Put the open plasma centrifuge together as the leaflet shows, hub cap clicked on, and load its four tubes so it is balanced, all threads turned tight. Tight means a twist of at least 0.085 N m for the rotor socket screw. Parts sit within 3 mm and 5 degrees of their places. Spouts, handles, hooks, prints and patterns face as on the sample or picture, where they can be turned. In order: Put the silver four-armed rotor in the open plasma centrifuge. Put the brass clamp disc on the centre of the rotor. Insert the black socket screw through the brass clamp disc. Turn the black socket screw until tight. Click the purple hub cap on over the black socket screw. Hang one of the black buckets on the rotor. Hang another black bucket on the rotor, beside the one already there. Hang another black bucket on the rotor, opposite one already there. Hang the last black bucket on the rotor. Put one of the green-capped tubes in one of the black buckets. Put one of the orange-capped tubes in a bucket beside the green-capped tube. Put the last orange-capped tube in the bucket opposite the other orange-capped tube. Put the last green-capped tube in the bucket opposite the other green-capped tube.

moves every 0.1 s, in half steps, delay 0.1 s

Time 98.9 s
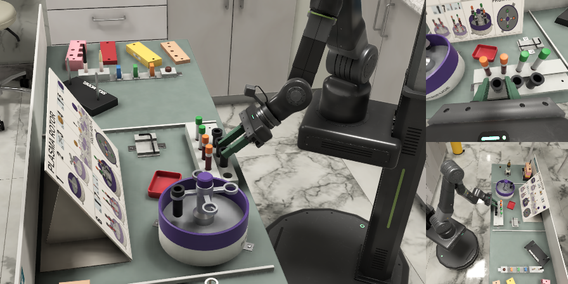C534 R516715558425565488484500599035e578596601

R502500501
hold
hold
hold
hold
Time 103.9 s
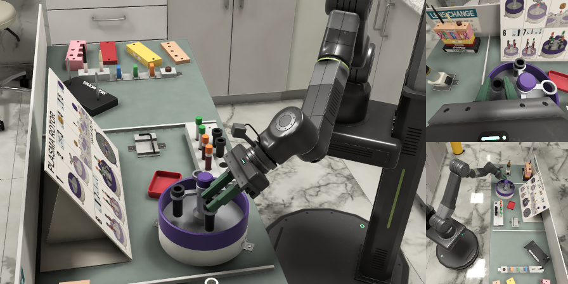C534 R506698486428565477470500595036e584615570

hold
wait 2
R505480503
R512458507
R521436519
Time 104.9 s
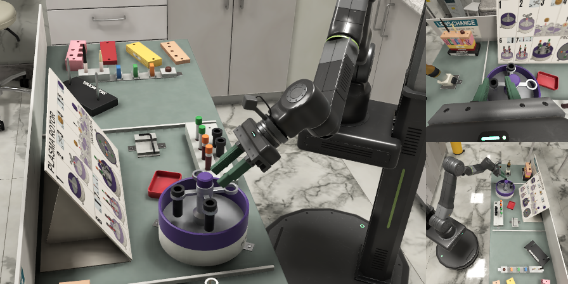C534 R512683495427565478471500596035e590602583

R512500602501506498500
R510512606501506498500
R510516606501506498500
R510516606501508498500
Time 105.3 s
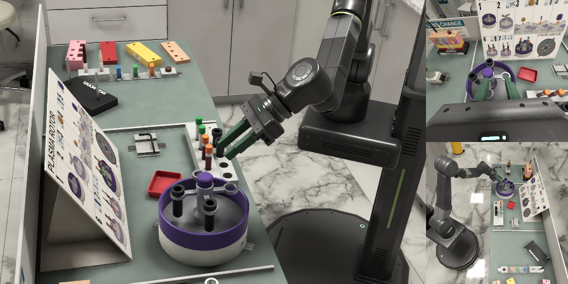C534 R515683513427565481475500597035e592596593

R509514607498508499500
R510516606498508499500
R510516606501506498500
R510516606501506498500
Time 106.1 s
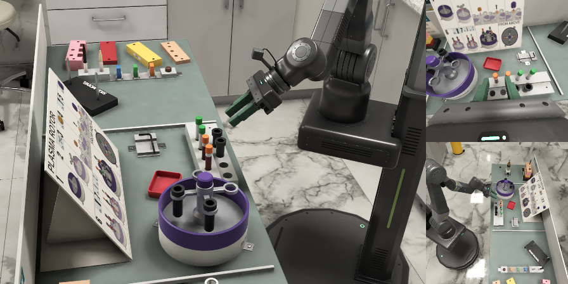C534 R519690560426567488485500599035e596585619

R492552553
R488558525
R488552509
R489538503
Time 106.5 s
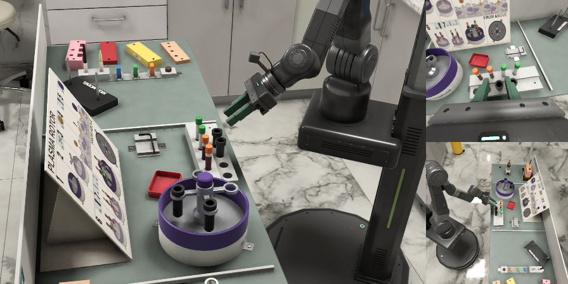C534 R518701569426567490487500599035e589587616

R493524500
R497510501
hold
hold
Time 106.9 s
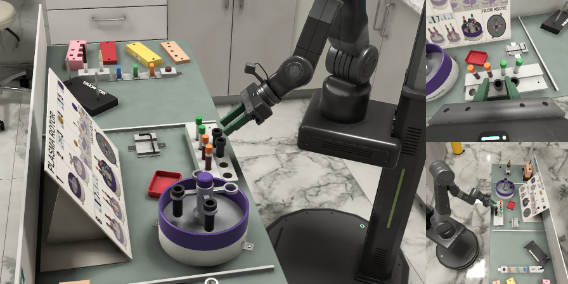C534 R516706569426567490487500599035e586589613

R496512502
R492524502
R490532501501500498500
R490532501
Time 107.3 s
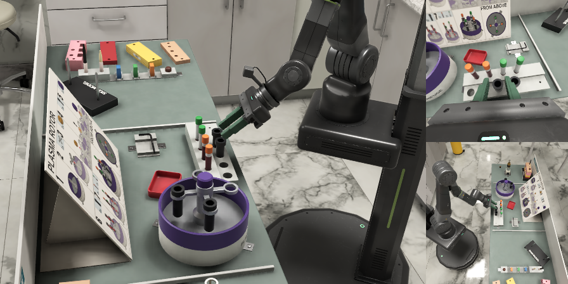C534 R515709569426567490487500599035e583590612

R491528499
R495524501
R496514502
hold
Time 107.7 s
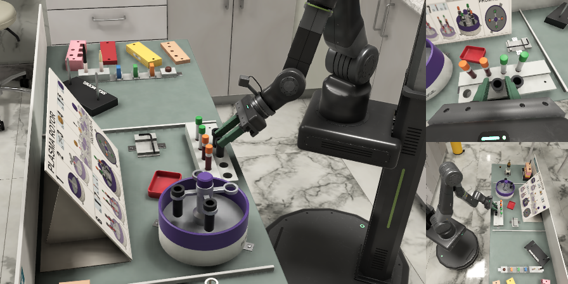C534 R513715569427567490487500599035e576593607

hold
R502498501500500500488
hold
hold
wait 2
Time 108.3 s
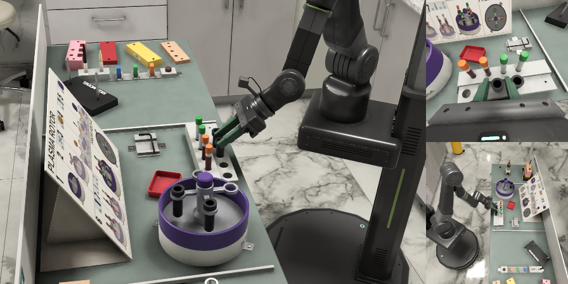C534 R513715569427567490487500599035e576594607

hold
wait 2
R501476503
R502452501
R501426498
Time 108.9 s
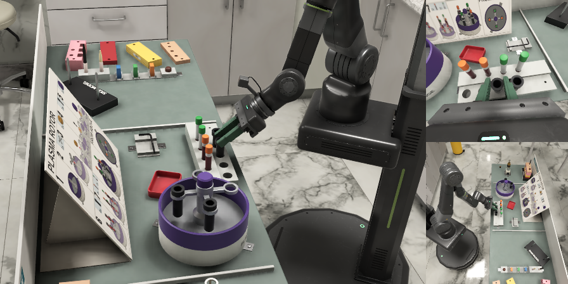C534 R513714569427567491487500599028e578593608

R499414490
R495408474
R489414456499498502500
R485426435499496502500
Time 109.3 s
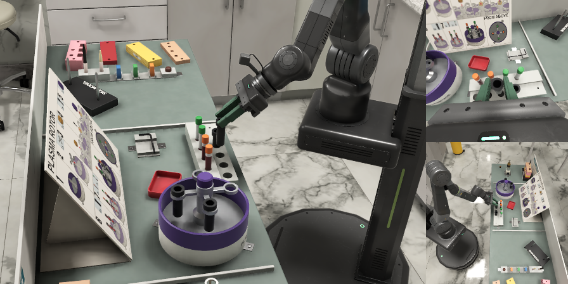C534 R513697566427567490487500599028e590587617

R480440419500496500500
R476450407500496500500
R474458402500494500500
R475462400500494500500
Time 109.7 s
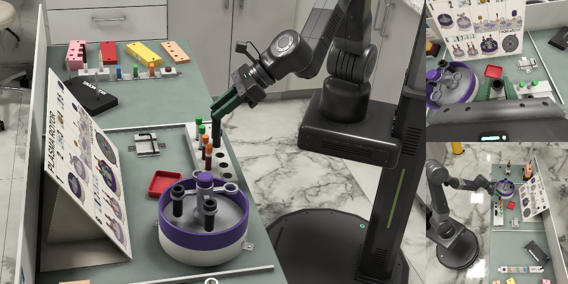C534 R509683550427567488484500599028e593587614

R477462401500494500500
R477462401499494502500
R476466403499494502500
R480492419499494502500
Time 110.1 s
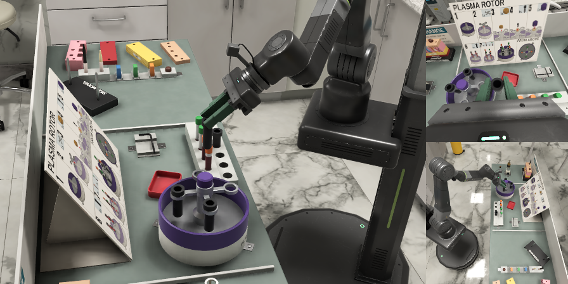C534 R503675528428568485480500598028e590591602

R486520441
R492532470
R497530489
R499518502
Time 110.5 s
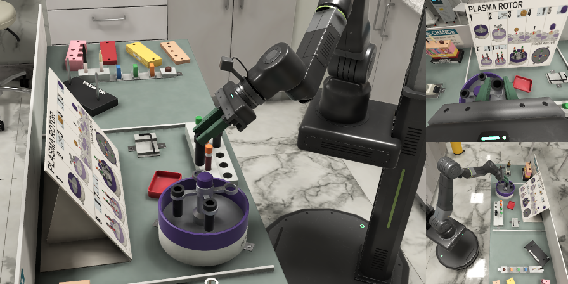C534 R500678514428567483477500597028e586597592

hold
hold
hold
R502512501501498498500
R503526502
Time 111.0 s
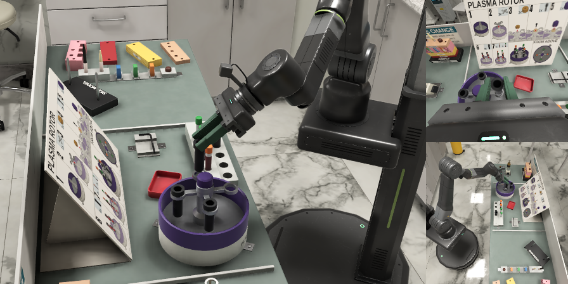C534 R500680514428567483477500597028e585598591

R501542503
R501552503
R501558503
R501556503
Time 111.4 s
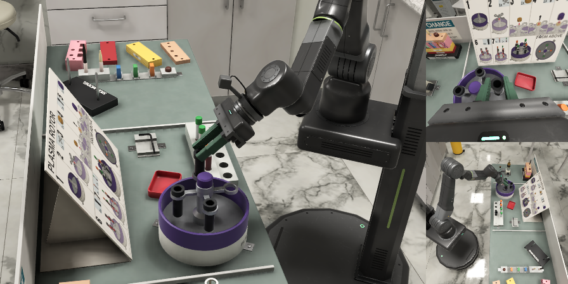C534 R500690514428568483476500597028e583601587

R501542503
R501528503
R501512503
hold
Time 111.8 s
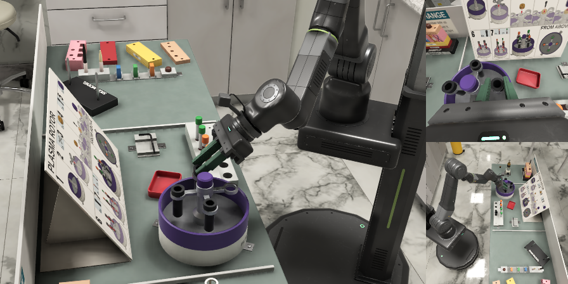C534 R500698514428568483476500597028e581603585

hold
R502498501500500500510
R502498501500500500507
hold
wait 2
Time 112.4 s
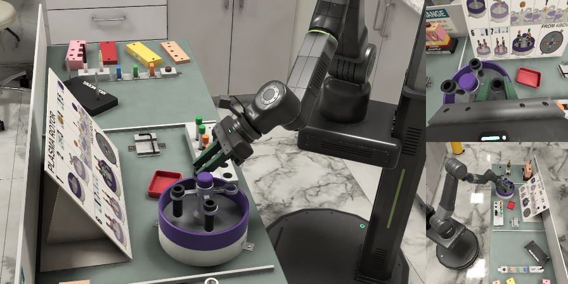C534 R500698514428568483476500597036e581603585

hold
hold
hold
hold
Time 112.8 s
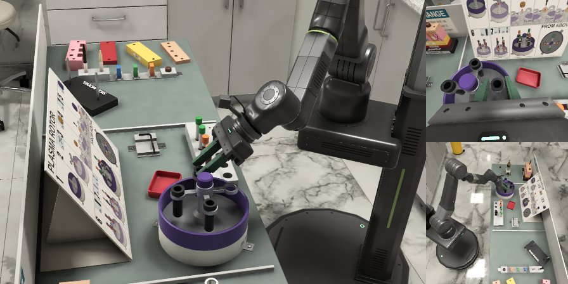C534 R500698514428568483476500597035e581603585

hold
R504480505
R512458507
R521436519500502500500
R528428535500504500500
R530442559500508500500
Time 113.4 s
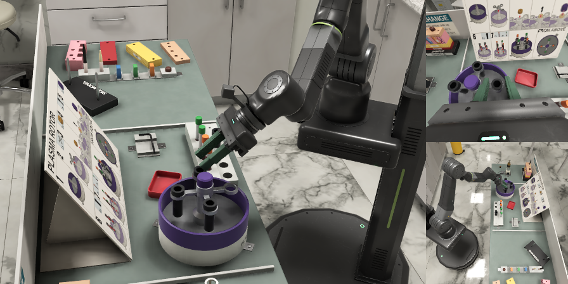C534 R503691515428568483477500597035e584600589

R529466582500512500500
R522494596500516500500
R518514603500518500500
R517524605500516500500
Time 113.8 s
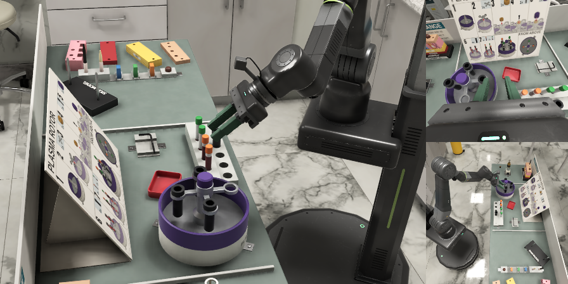C534 R509683531427568488484500599035e591592601

R517526605500516500500
R518526608500516500500
R517526605500516500500
R517524605501518498500
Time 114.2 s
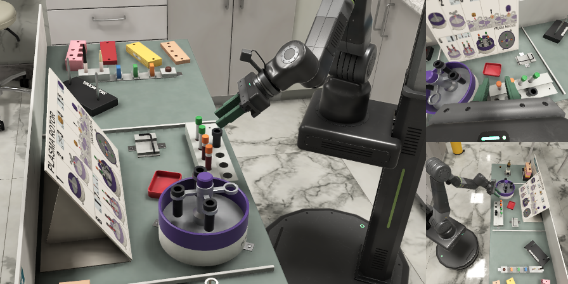C534 R513689556426567498498500600035e593587613

R518526601501518498500
R513534589500514500500
R504542572500510500500
R496546546500506500500
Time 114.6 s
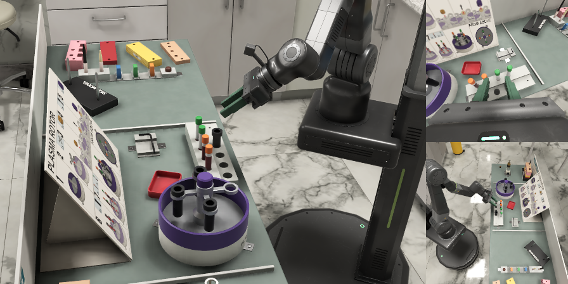C534 R516696576427568506509500600035e593586617

R493546524500504500500
R491538511
R494526506
R498512503
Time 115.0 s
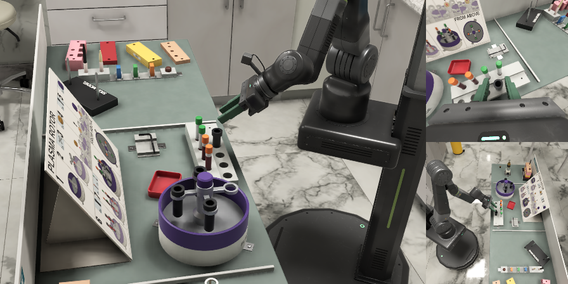C534 R514704580427568508511500599035e588588613

hold
hold
R496512502
R494524503
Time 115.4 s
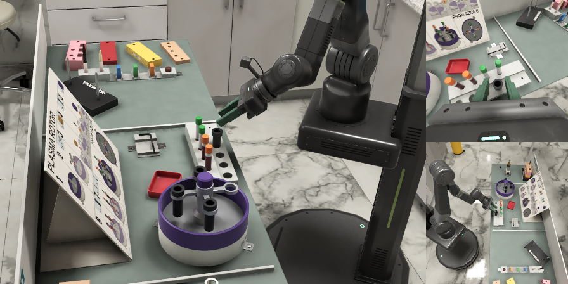C534 R514706580427568508511500599035e585589612

R491532504
R492532502
R492530502
R494524503
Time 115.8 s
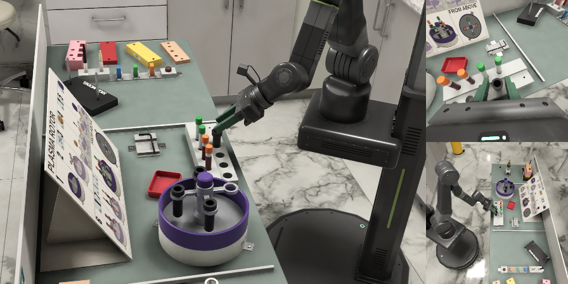C534 R512713581427568508511500599035e579593607

R496512502
R499504502
hold
hold
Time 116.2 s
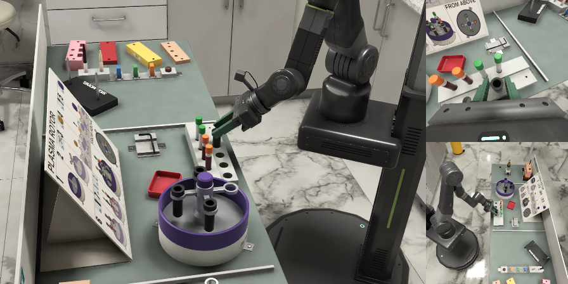C534 R511715581427568508511500599035e577594606

R501498503500500500488
hold
hold
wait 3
R502478501
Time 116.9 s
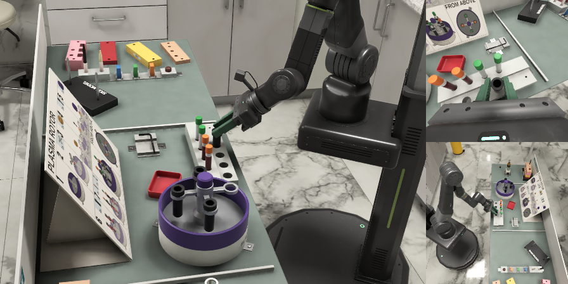C534 R511715581427568508511500599027e577594606

R502454501
R502430497
R501416491
R502412476500498500500
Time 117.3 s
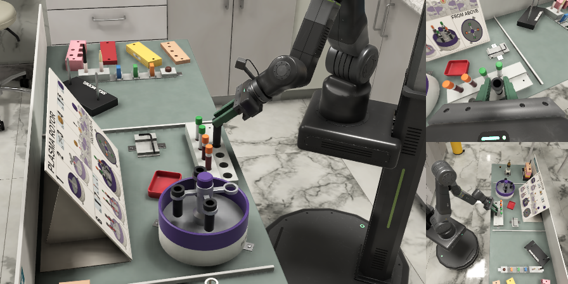C534 R511702580427568508511500599027e587588614

R505418456500496500500
R506432434500492500500
R507446416502490501500
R507458405502488501500
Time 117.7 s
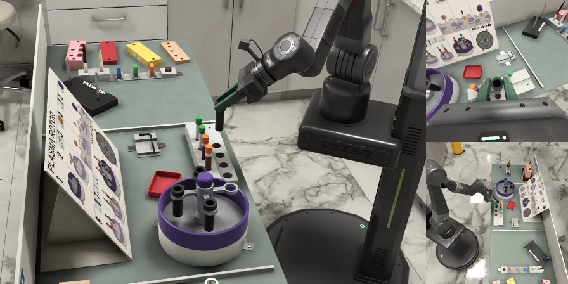C534 R512687567427568504506500600027e595586617

R507466397500488500500
R507472397498488499500
R508472396499488502500
R508472396499486502500
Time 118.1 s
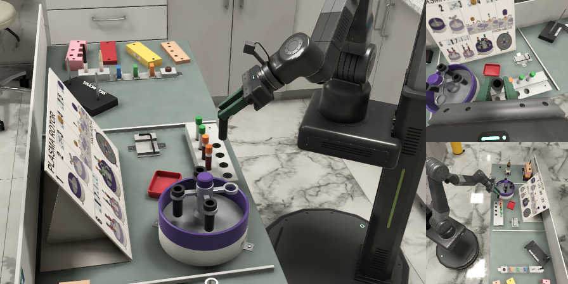C534 R514682547427568499498500600027e595587611

R508472396498486499500
R507472397498488499500
R509472397500488500500
R508472398499488502500
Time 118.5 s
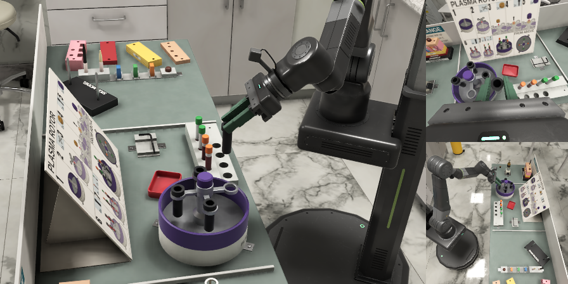C534 R516675521427568491488500599027e595592598

R507478400499486502500
R506502422500490500500
R505528445500492500500
R502536473
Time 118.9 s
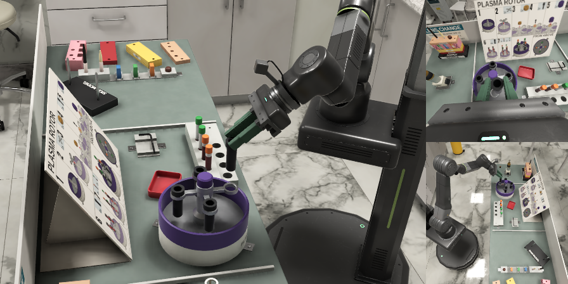C534 R517676504428568486481499598027e594598588

R501530491
R501516503
hold
R499500502
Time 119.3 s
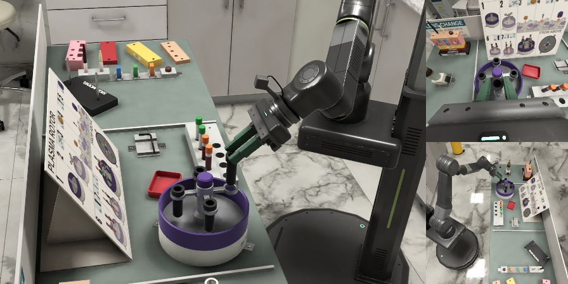C534 R517680503428568485480500598027e593600586

hold
R499502502
R501512503498500499500
R502526504
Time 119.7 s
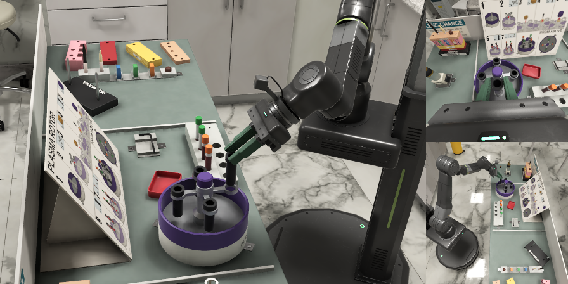C534 R517680502428568485480500598027e593600585

R501542503
R500552504
R499558502
R501554503
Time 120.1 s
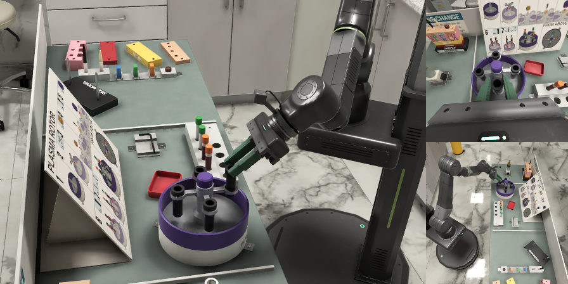C534 R517690503428568485480500598027e592602583

R501542503
R501528503
R499514502
hold
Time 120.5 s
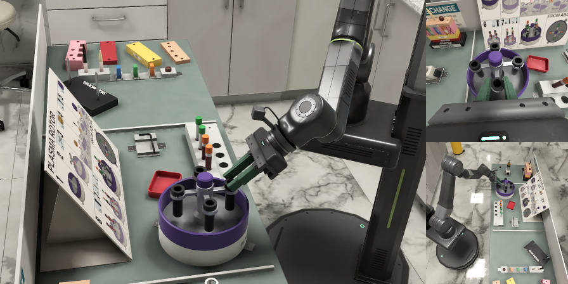C534 R518698503428568485480500598027e590605579

hold
R501498503500500500510
R501498503500500500508
hold
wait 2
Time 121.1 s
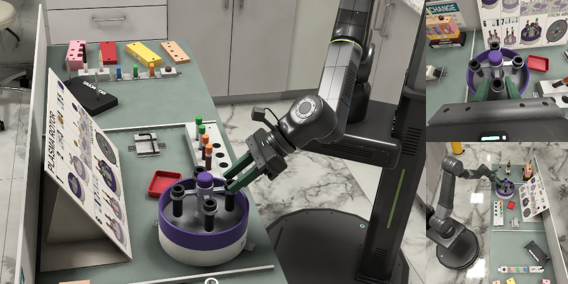C534 R518698503428568485480500598035e590605579

hold
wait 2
R504478505
R511454509
R517432522
